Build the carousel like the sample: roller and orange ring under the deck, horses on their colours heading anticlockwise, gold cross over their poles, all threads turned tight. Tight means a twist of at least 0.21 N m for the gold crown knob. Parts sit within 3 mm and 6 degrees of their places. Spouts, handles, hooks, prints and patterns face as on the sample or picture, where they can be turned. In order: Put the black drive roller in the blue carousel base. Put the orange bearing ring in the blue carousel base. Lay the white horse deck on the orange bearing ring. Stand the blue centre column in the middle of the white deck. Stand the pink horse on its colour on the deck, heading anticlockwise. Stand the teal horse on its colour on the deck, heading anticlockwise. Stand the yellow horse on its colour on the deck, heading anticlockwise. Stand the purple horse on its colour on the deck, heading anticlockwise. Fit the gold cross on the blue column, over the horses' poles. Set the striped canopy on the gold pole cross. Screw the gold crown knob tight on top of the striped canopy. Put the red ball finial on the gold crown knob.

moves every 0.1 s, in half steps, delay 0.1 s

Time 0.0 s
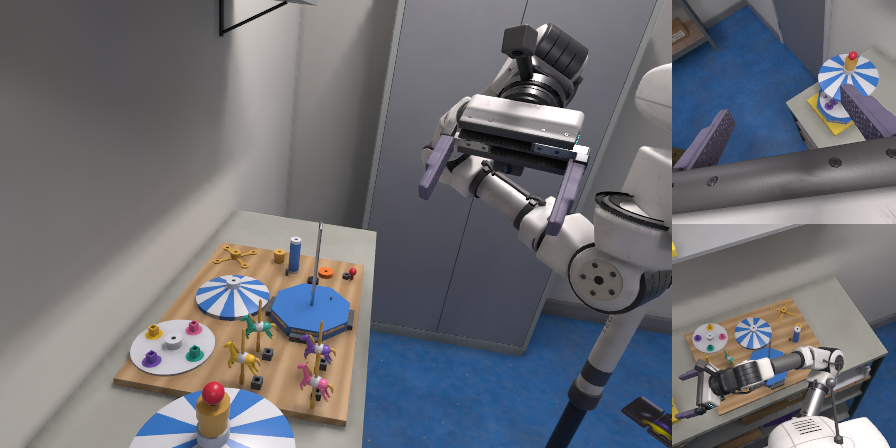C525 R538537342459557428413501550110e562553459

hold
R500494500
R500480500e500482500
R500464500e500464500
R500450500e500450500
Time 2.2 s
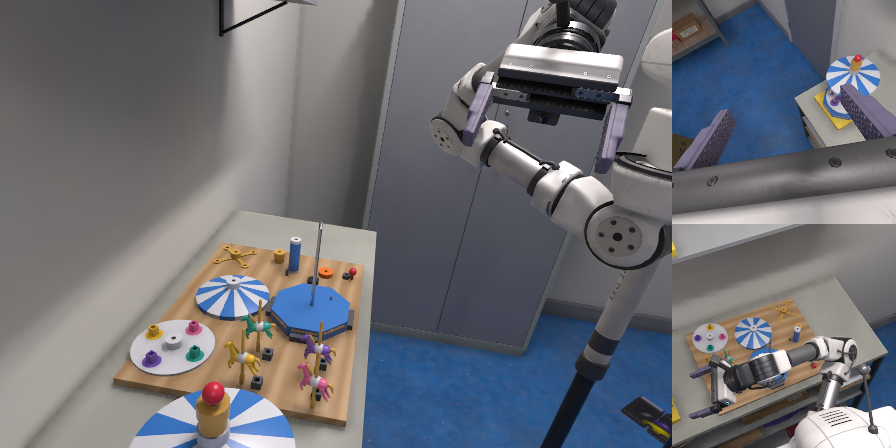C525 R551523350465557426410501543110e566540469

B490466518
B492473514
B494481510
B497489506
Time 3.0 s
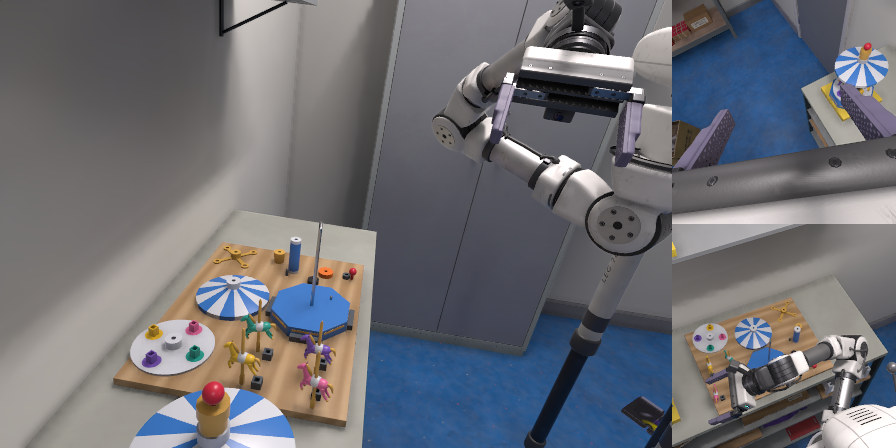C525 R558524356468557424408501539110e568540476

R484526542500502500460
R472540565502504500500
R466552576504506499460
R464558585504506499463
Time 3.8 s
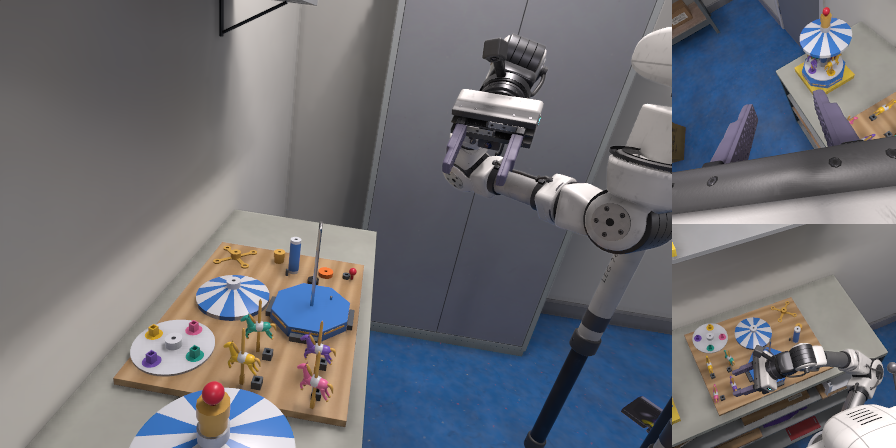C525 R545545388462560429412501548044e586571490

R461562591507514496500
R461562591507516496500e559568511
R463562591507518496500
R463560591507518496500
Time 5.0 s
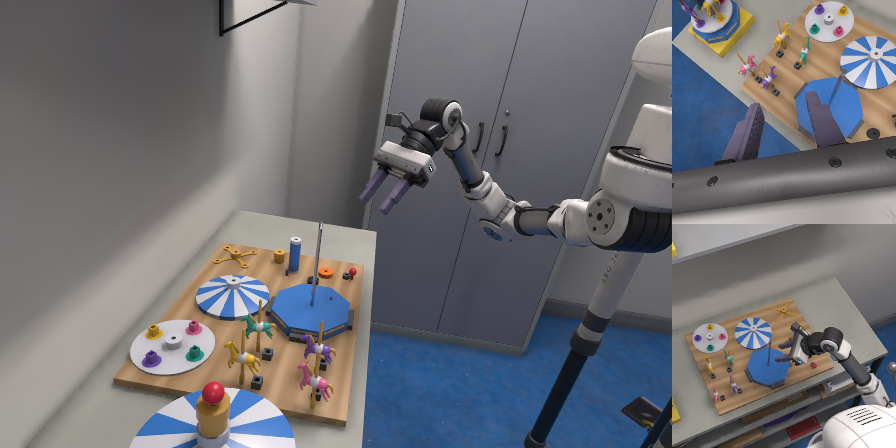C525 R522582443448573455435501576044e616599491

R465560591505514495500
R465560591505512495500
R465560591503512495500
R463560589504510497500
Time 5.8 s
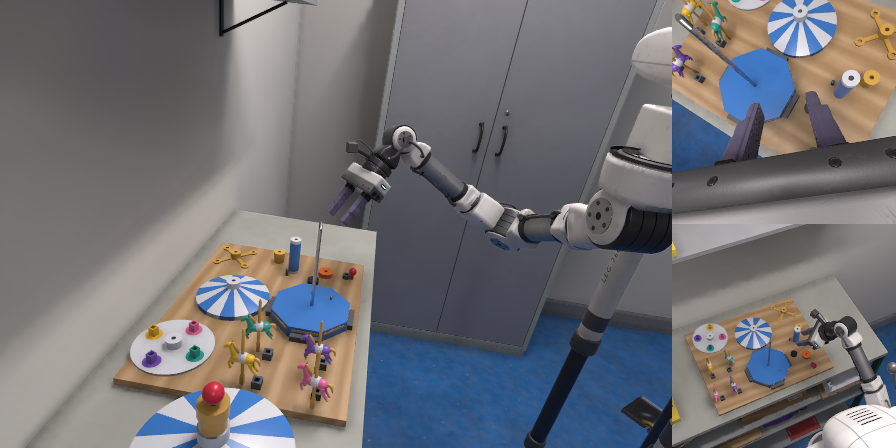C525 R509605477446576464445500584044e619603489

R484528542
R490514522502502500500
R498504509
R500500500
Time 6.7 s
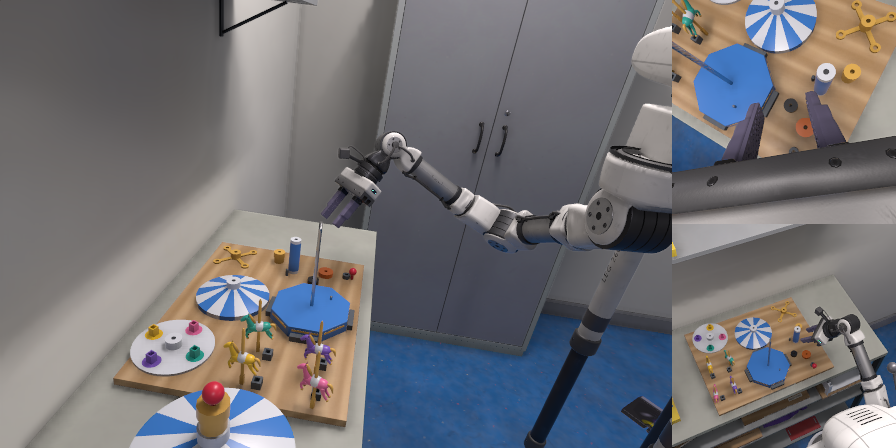C525 R507609480445577467449500586044e618606487

R494528491503534493500
R495526493503538493500
R495522495503538493500
R495518497502538491500
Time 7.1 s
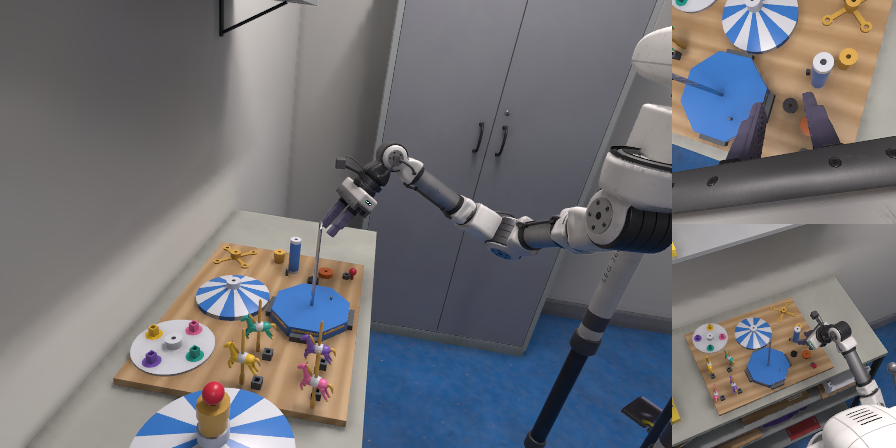C525 R505614479443580484474500597038e619609486

R497516496502538491500
R497516496502538491500
R499516496500538492500
R500514498500538492500
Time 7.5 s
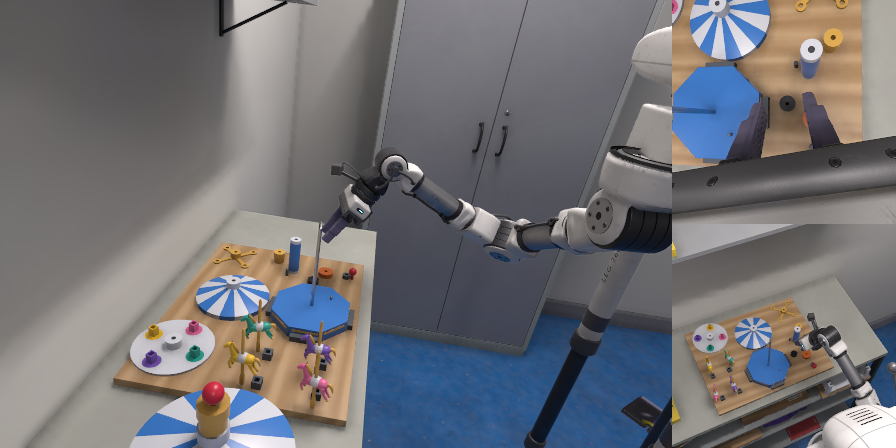C525 R505618478445584500500500600038e617610485

R500514498500538492500
R500514498498538492500
R499514496498538492500
R499514496498538492500
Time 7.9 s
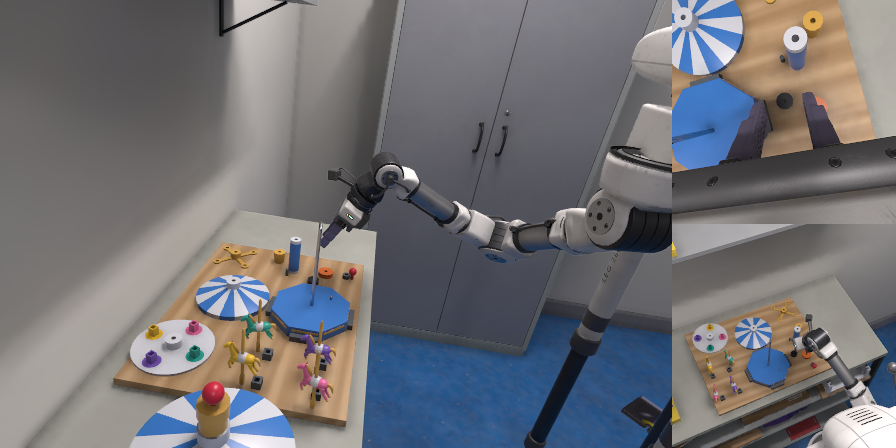C525 R505621477452587513527500596038e612610483

R499516496498538492500e473492499
R502516498496538493500e477480509
R501518496496538493500e478472515
R499522494496538493500e476470513
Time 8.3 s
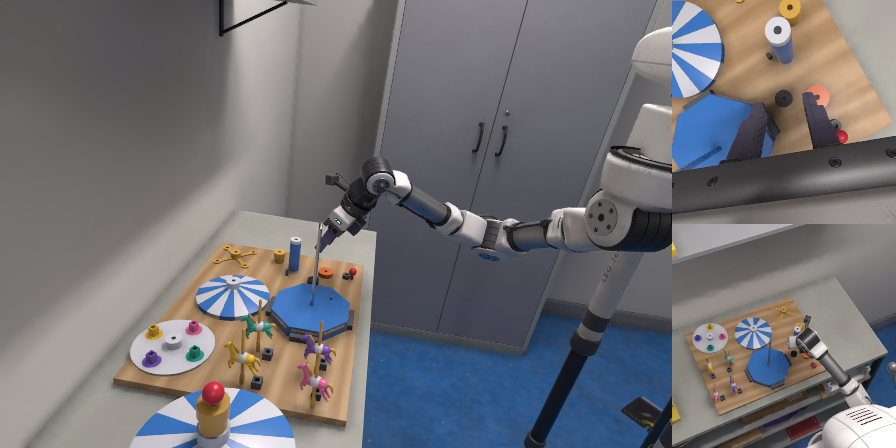C525 R505624477462589523551500586038e607607485

R496528491495536495500e478472511
R494540489497526496500e485480507
R492550489498516498500e491498498
R492548491
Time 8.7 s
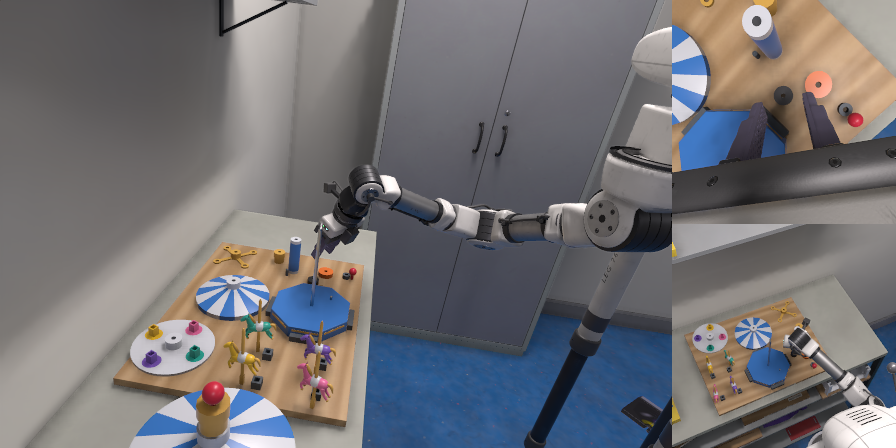C525 R504632475469591528567500574038e604603486

R493536497
R498518500
hold
R500500502
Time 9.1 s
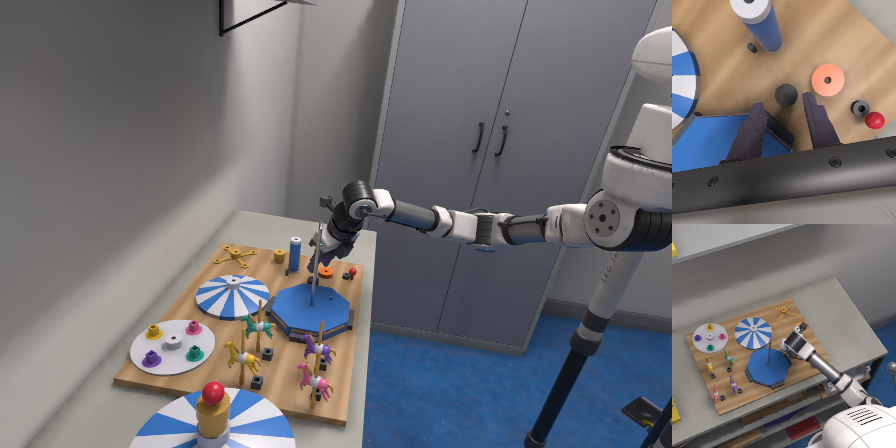C525 R503636474469591528567500574038e604605485

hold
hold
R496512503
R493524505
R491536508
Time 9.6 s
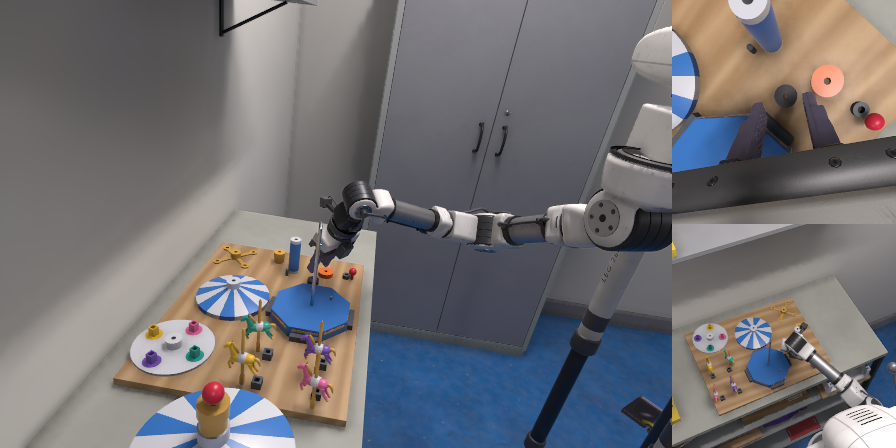C525 R502639475469591528567500574038e604606484

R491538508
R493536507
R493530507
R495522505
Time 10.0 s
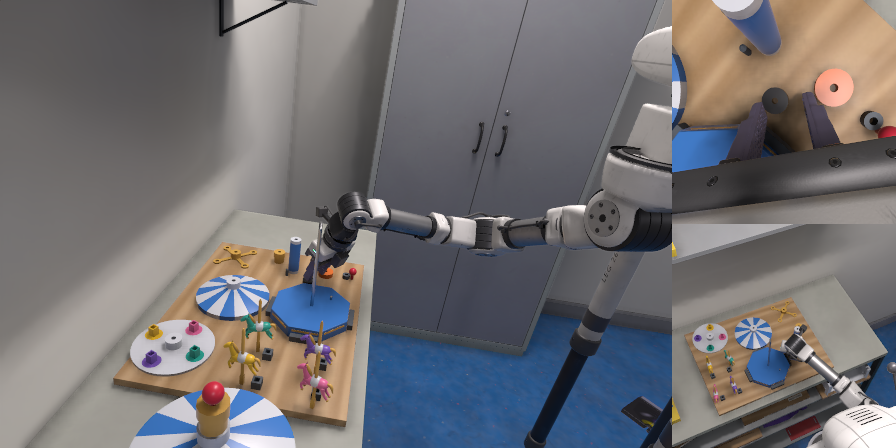C525 R501646477469591528567500574038e604608483

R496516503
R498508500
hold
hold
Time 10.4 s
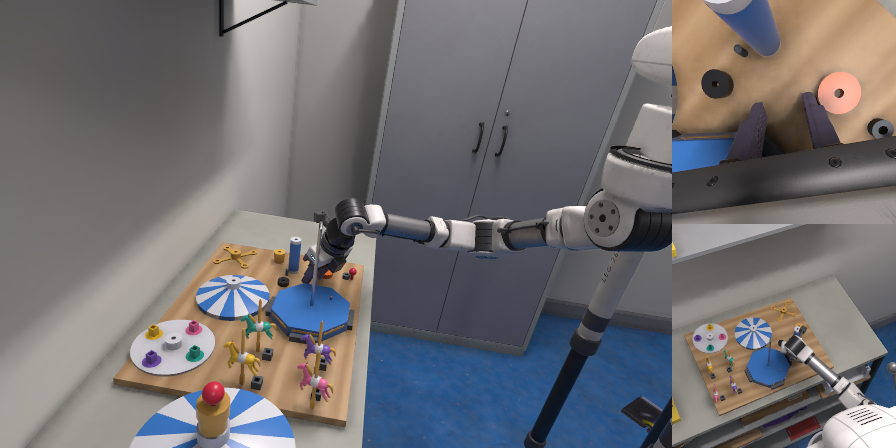C525 R500648477469591528567500574038e604608482

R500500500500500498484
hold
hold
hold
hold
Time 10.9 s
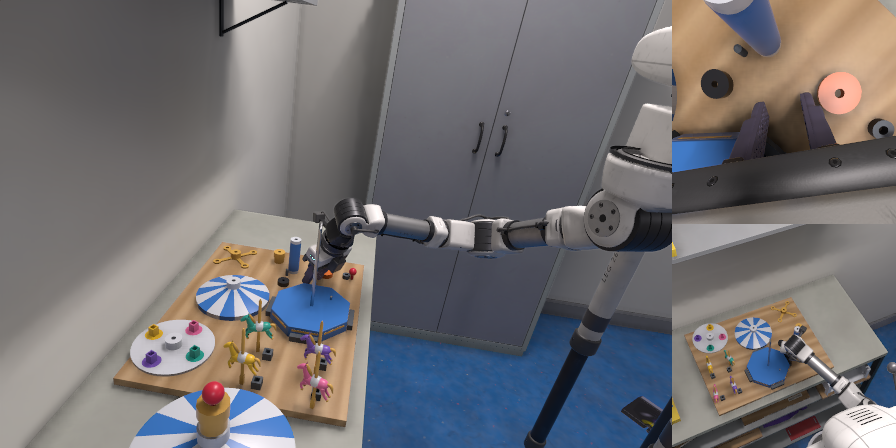C525 R500648477470591527567500574022e604608482

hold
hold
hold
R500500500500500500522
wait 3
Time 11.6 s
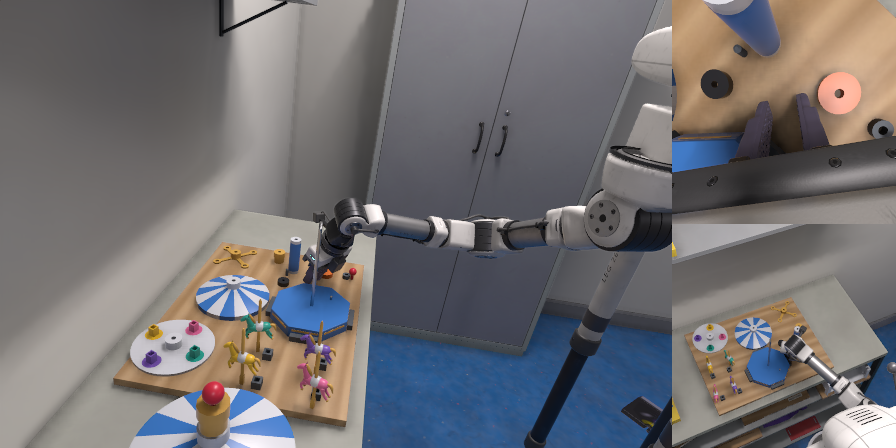C525 R500648477470591528567500574041e604608482

hold
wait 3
R498480500502498502494
R496456499503494504500
R491426498503486505500
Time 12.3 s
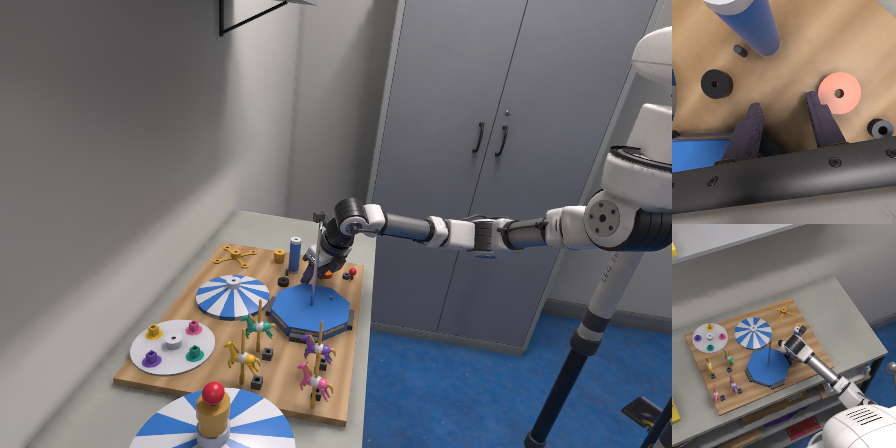C525 R500644477469591528566500575044e604607483

R489410496505480507500
R487408496508472509500
R487418495508468511500
R484430493507466513500
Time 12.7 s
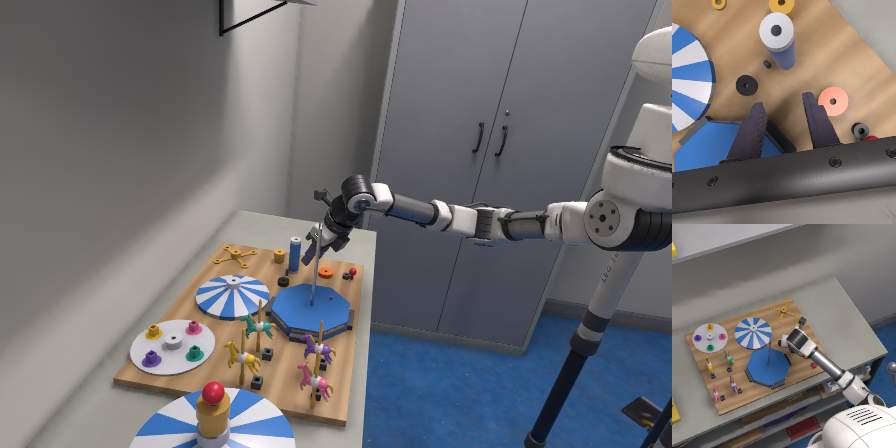C525 R498628476460588526554499584038e604599488

R484440491507470513500
R480452492504478509500
R476468491504484507500
R471498487501486506500
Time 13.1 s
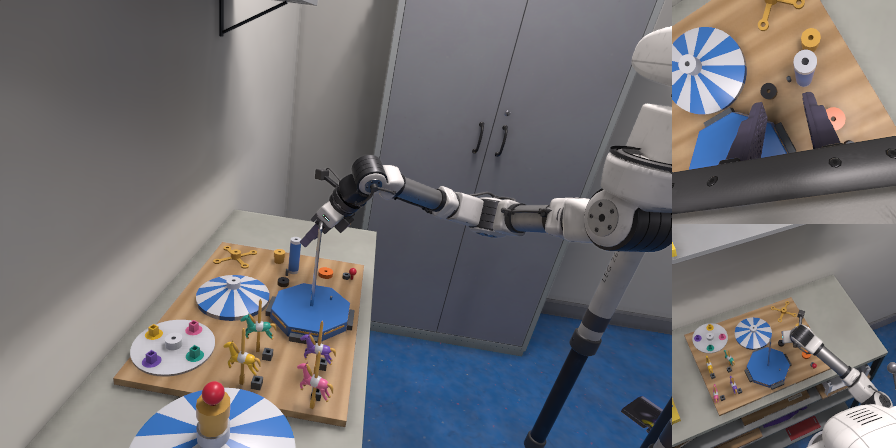C525 R493616474449583521536499593038e605595490

R473528487501486506500
R475552489504478509500
R480564490504472511500
R486570493502476512500
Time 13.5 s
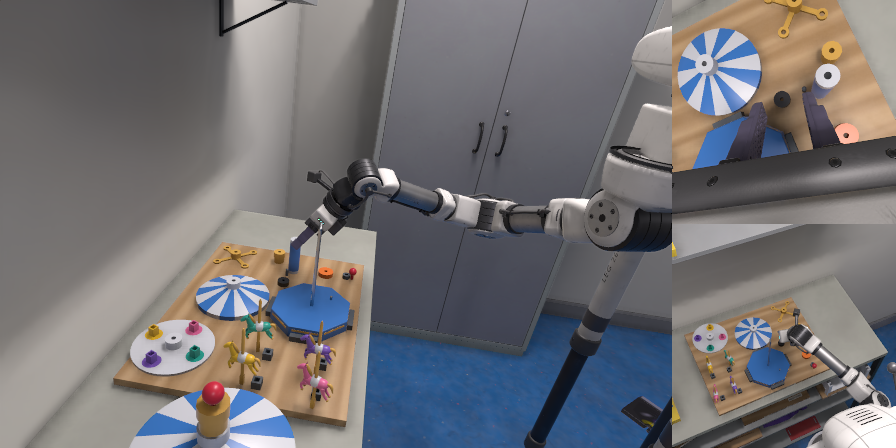C525 R489623472442580516525499597038e607600488

R489570494502482510500
R493560495501488506500
R495542497
R498520498
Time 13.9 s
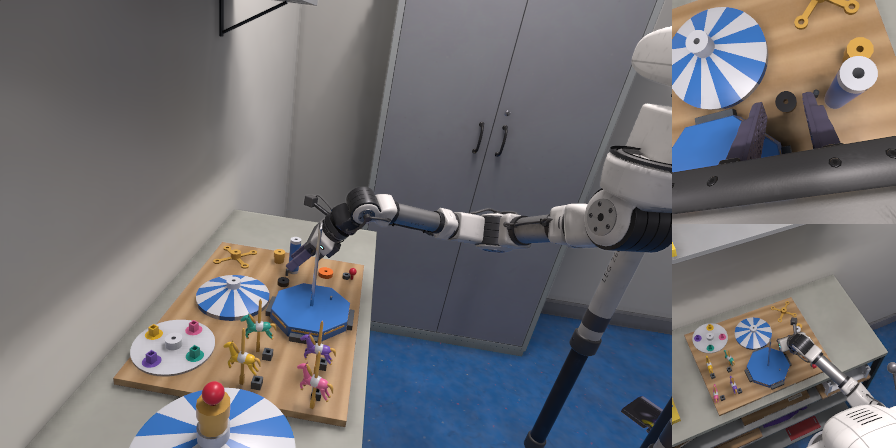C525 R486636471436577509514499599038e610606485

hold
hold
R500500502500498500500
hold
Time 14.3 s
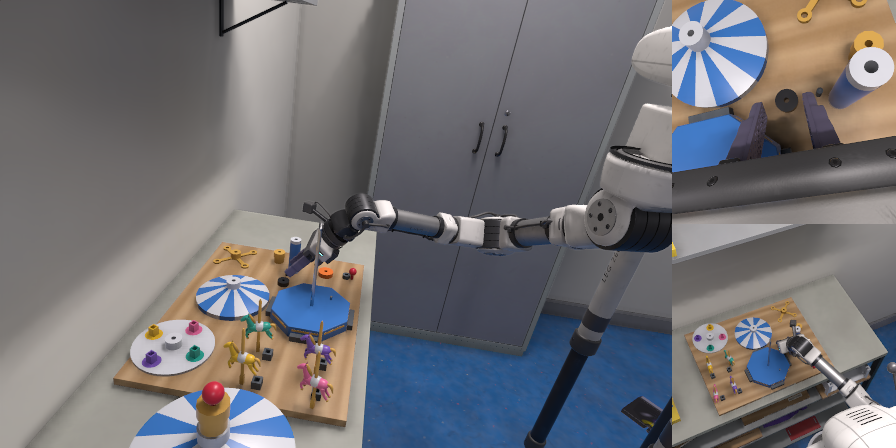C525 R486637471436577509513499599038e611607485

R500500500500500500500
R496508499
R486522501
R480536504
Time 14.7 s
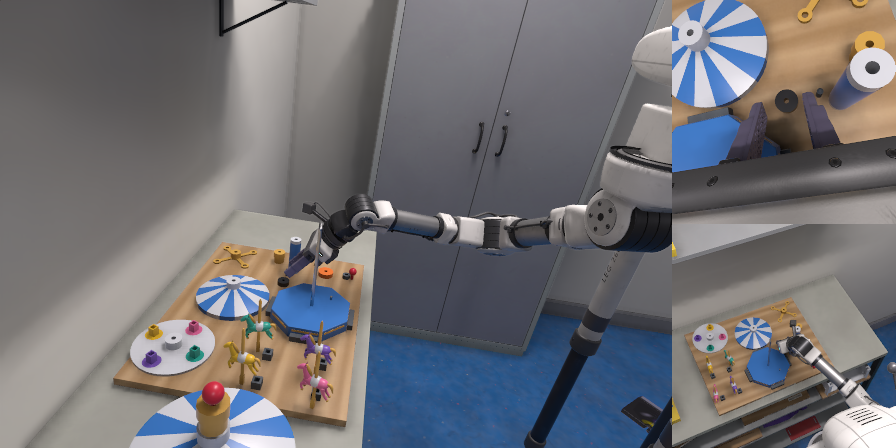C525 R485639471436577509513499599038e610607485

R476540505
R480536504
R484526503
R490516500
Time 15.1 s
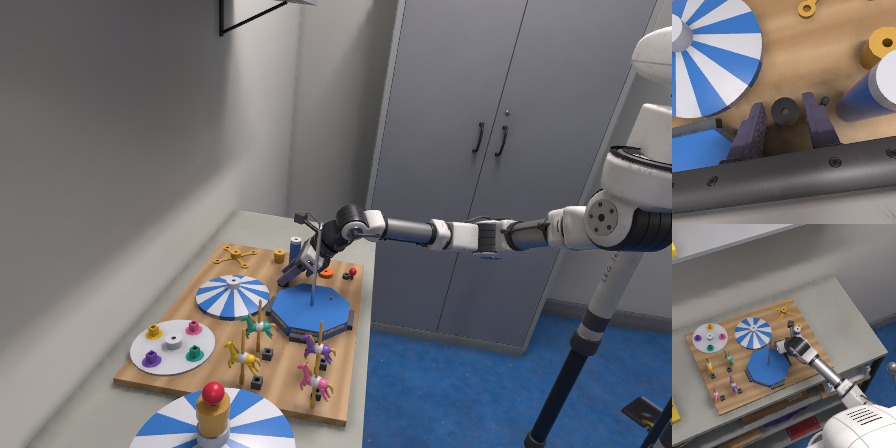C525 R481647472436577509513499599038e607609483

hold
hold
hold
R500500502500500500484
hold
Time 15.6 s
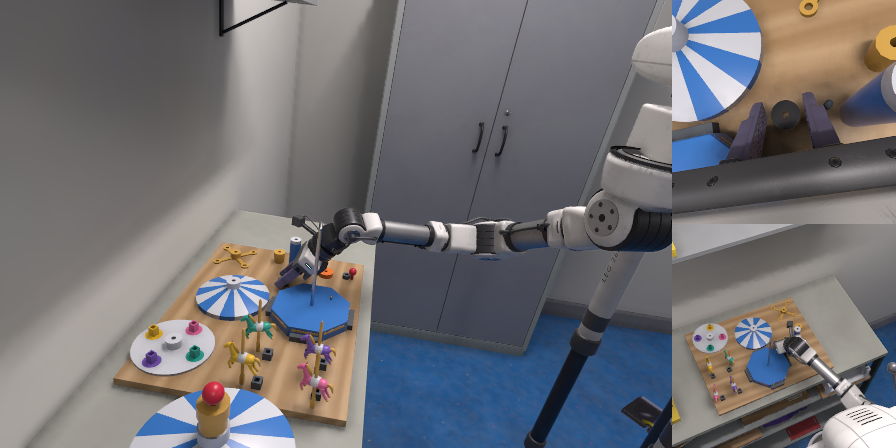C525 R481647472436577509513499599038e606609482

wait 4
R500500500500500500494
hold
hold
R502486498
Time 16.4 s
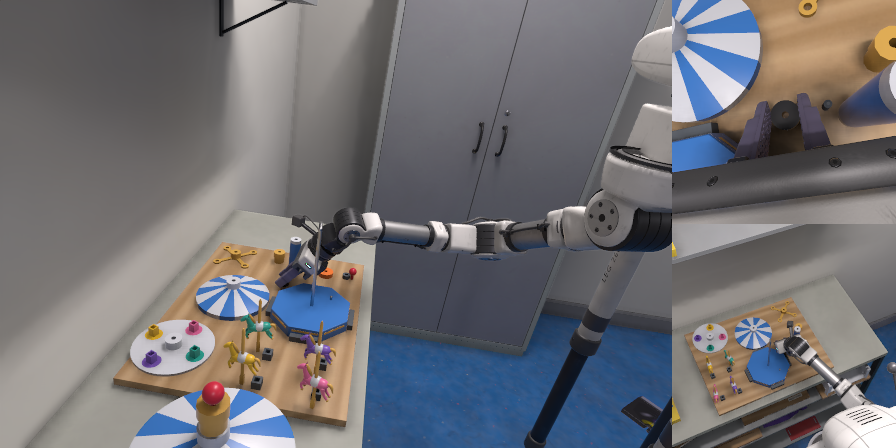C525 R481647472436577509513499599028e606609482

R504472497
R511462494
R520462490
R542460477
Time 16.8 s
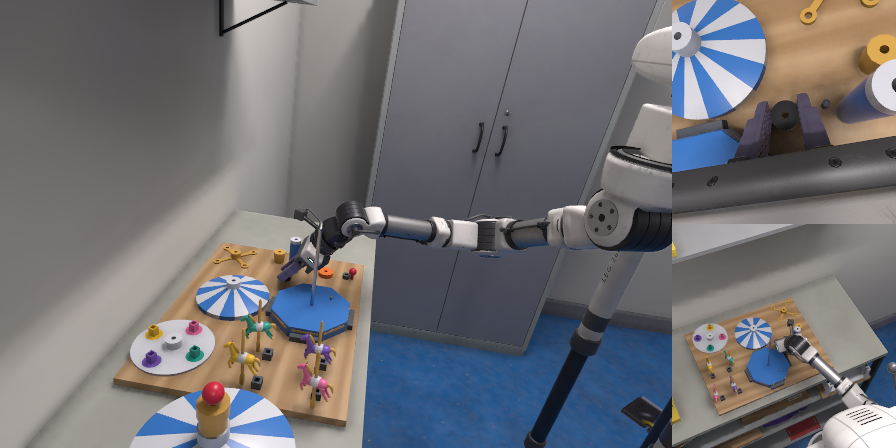C525 R484640470436577509513499599028e608608484

R563460467500498500500
R581466457500496500500
R589474454500494500500
R592484451500494498500
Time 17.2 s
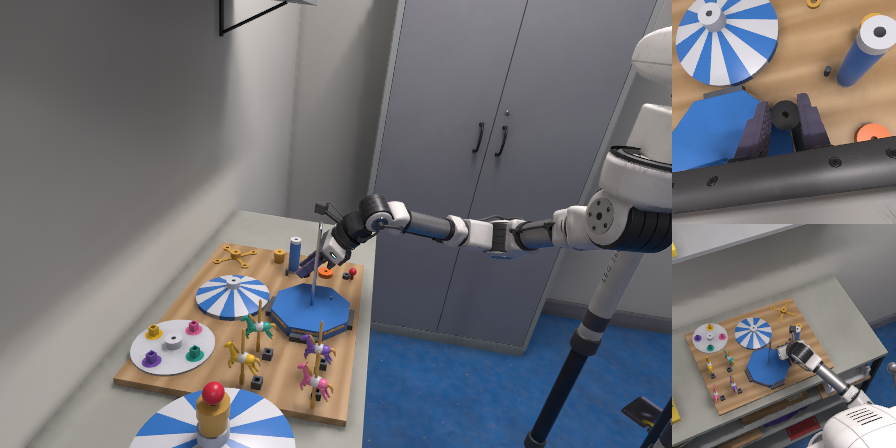C525 R498634463436576508511499599028e619609485

R592492451500494498500
R585498454
R571504459498496498500
R551510467
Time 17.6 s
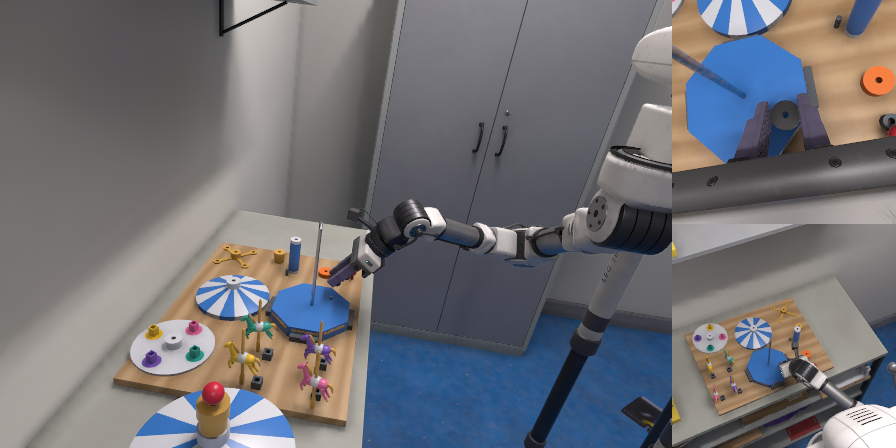C525 R516633453436576505508499600028e633613483

R531514473500498500500
R507516484
R493516493
R489512498
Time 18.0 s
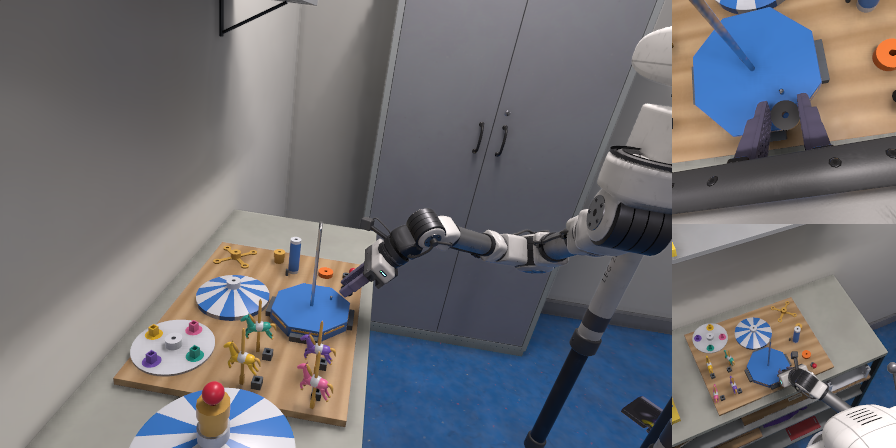C525 R517636450436576505507499600028e635615481

hold
hold
hold
R484500501500498498500
R468500502
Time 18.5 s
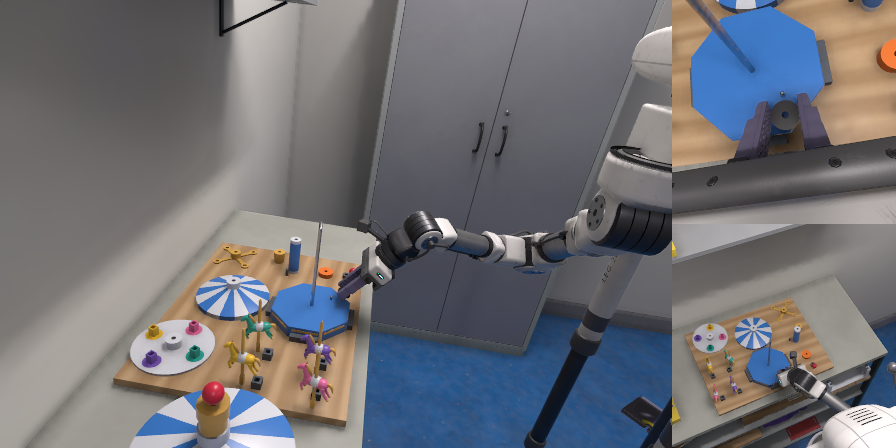C525 R516636450436577505507499600028e634615482

R464502501500498500500
R472504502
R484506501
R494508501
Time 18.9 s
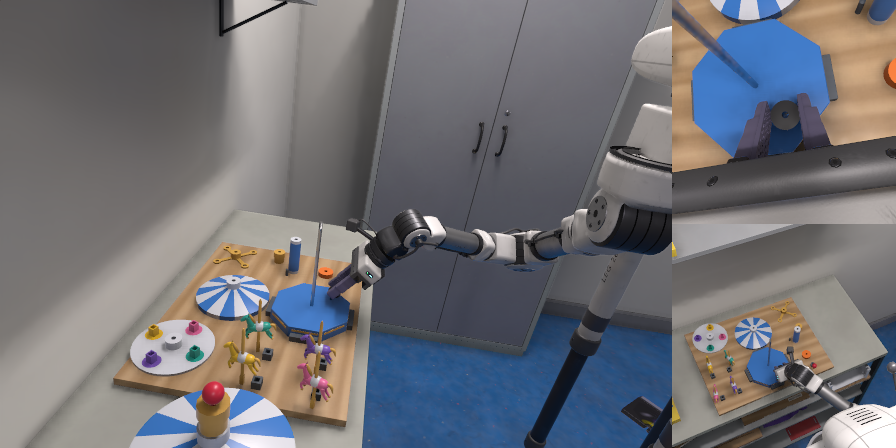C525 R510637451436577504506499600028e628614482

R500512500
R500514500
R500516500
R500520500
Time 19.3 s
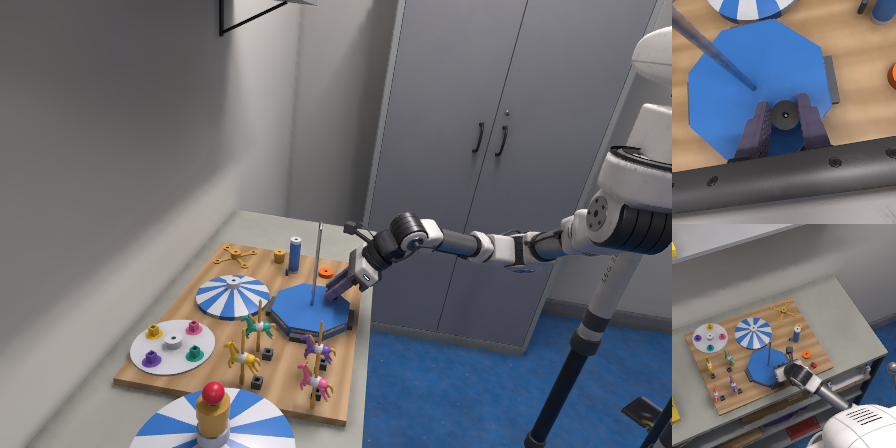C525 R510638451435576505506499600028e629615481

R500526500
R500528500
R500524500499500496500
hold
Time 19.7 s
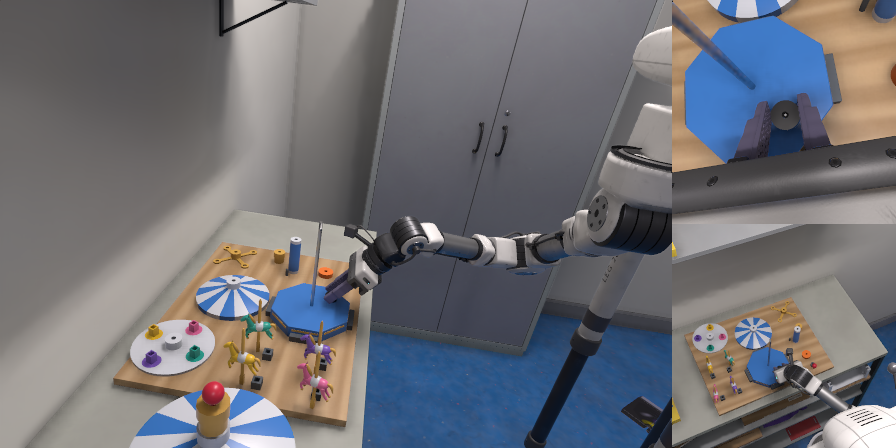C525 R510640450435576504506499600028e630616481

hold
R500522500
R500524500
R500526500
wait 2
R500516500
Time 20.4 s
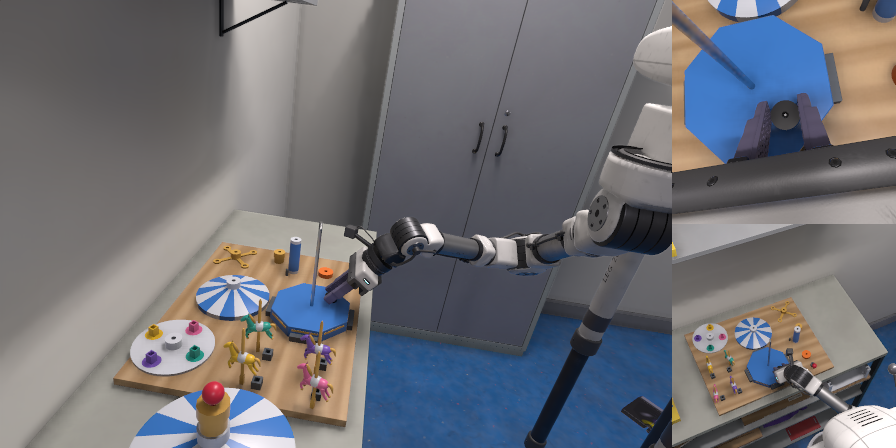C525 R510640450434575504506499600028e630616481

R500506500499500496513
hold
R500504500
hold
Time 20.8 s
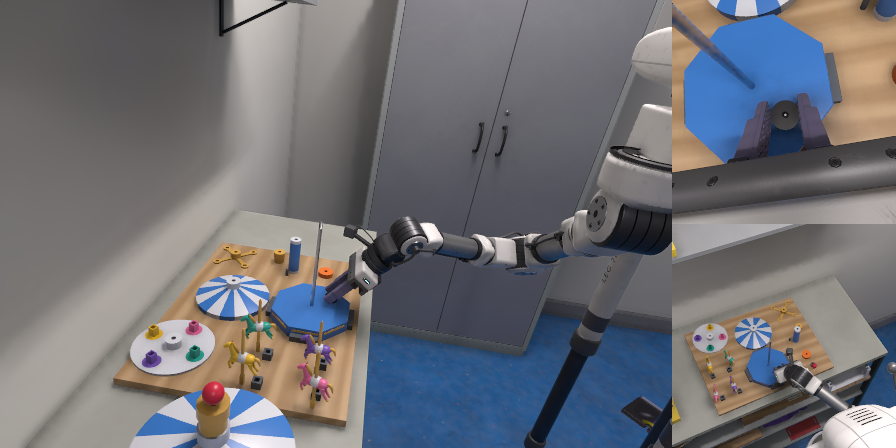C525 R510640450435576504506500600031e630616481

hold
hold
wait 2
R508490500
R516478501500500498513
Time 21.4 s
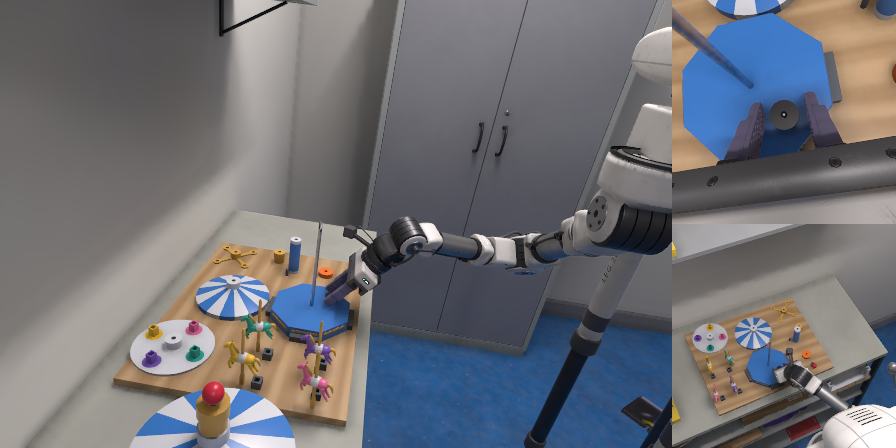C525 R510640451436576504506500600041e630616481

R522466508
R522466518500500500500
R520474541501504504500
R515482562501510506500
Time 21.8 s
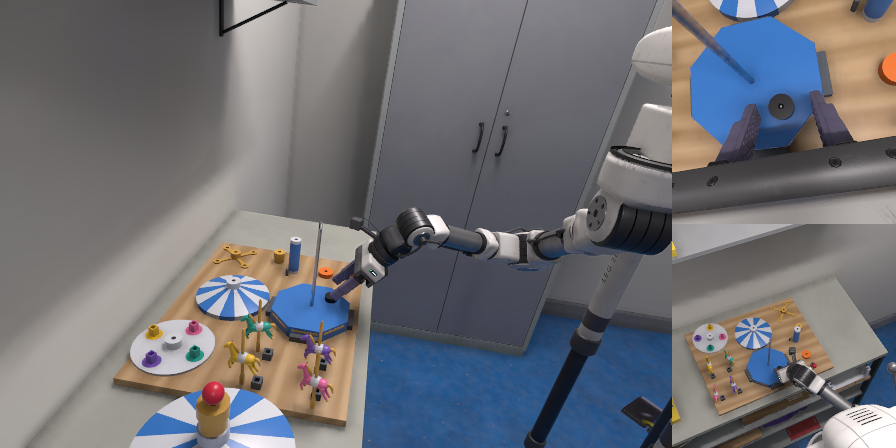C525 R514634453436577504506500600054e634613483

R508490582502520510500
R502496593503526514500
R499504596503526516500
R498508592503524514500
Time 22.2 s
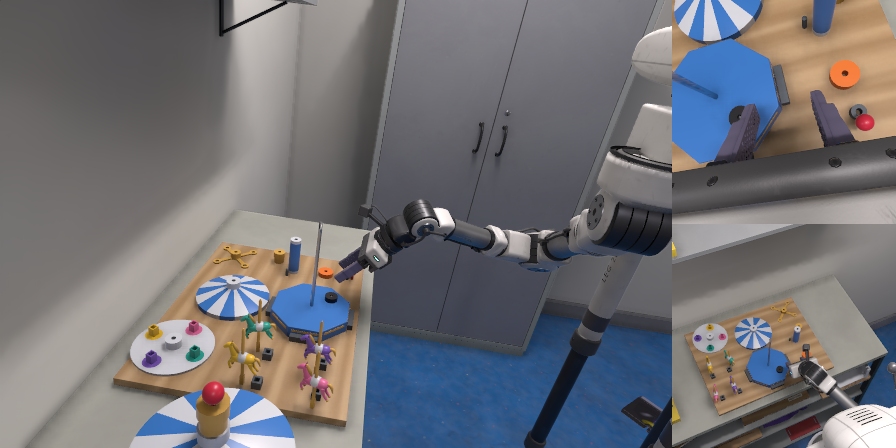C525 R516633472431570516522499598054e642614481

R495514576502516510500
R491520559501508506500
R489524537
R490522520
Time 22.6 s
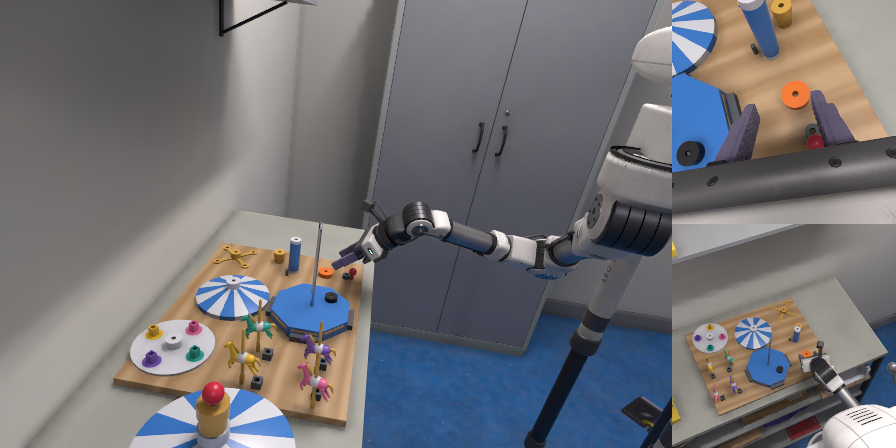C525 R514636484429567522529500596054e644616479

hold
R498504500
hold
hold
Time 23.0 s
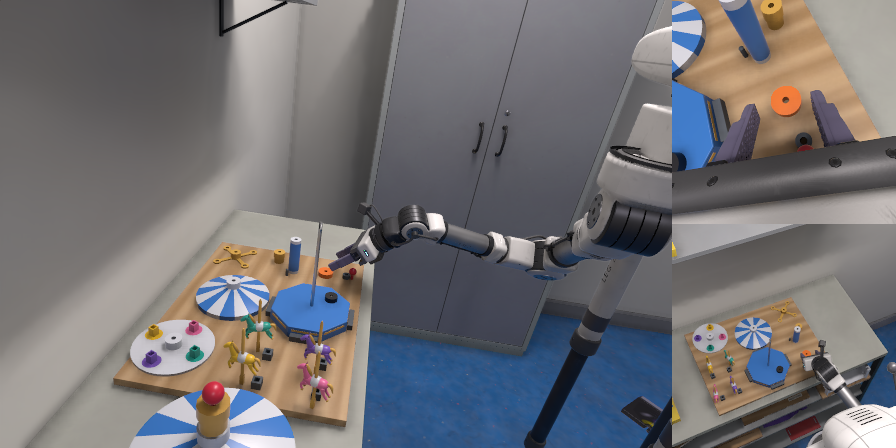C525 R513638485429567522529500596054e643616479

hold
R489514504
R479528506500502500500
R473538507
R473536507
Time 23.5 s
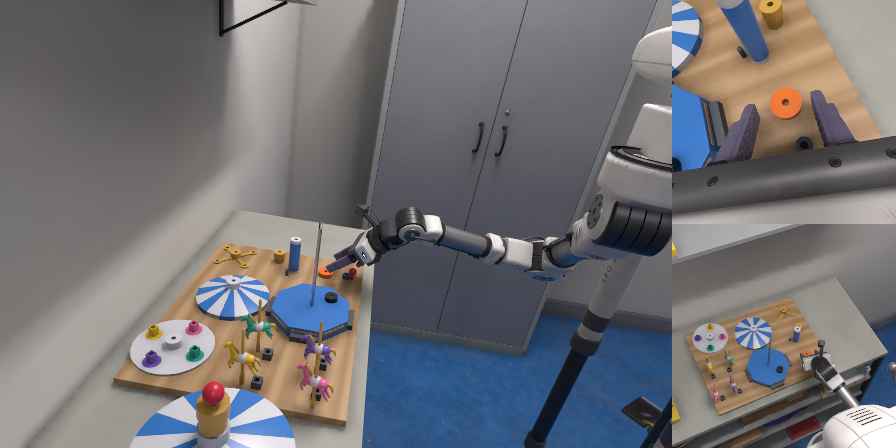C525 R510641486429567522530500595054e640618478

R479528508
R487520505
R494510501
R498504500
